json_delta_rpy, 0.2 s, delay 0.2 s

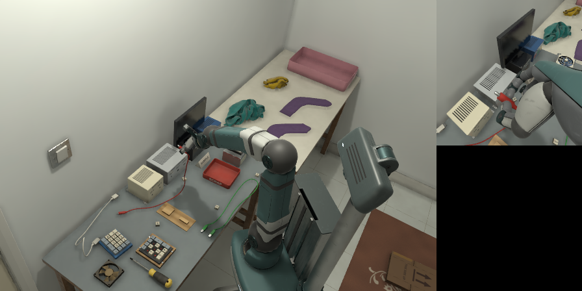R 270 -448 307, 63 -9 -77, -48 -83 -29, 0, tips 19 36 106, 21 56 108, 7 45 63. Base. Camera 492 653 1388, -24 -70 -68, -97 23 10

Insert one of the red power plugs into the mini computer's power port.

{"arm": {"position": {"x": -18.2, "y": -0.6, "z": -43.4}, "rotation": {"roll": 2.8, "pitch": -0.2, "yaw": -3.5}, "thumb": {"thumb_x": -1.4, "thumb_y": -2.0, "thumb_z": 1.5}, "index": {"index_x": -0.9, "index_y": 2.5, "index_z": 2.0}}}
